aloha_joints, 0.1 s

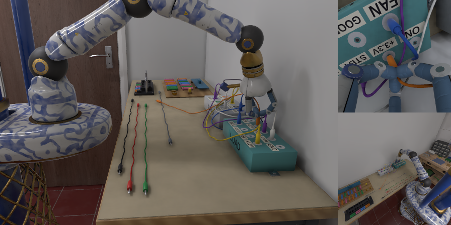R joints 8 51 -10 64 28 54 -64, 708 -80 942, 28 20 -94, 75 56 34, 0, tips 0 -3 132, 7 6 133, -8 5 133. Torso joints 540. Base. Camera 361 -862 1215, 8 95 -31, 100 -8 0
[0.133, 0.897, -0.166, 1.125, 0.486, 0.938, -1.116, 0.00, 0.000, -0.003, 0.132, 0.007, 0.006, 0.133, -0.008, 0.005, 0.133, 0.540, 0.000, 0.000, 0.000]

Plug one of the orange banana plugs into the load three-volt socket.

[0.135, 0.924, -0.161, 1.119, 0.488, 0.923, -1.119, 0.00, 0.000, 0.005, 0.125, -0.009, -0.005, 0.121, 0.008, -0.005, 0.121, 0.539, 0.000, 0.000, 0.000]
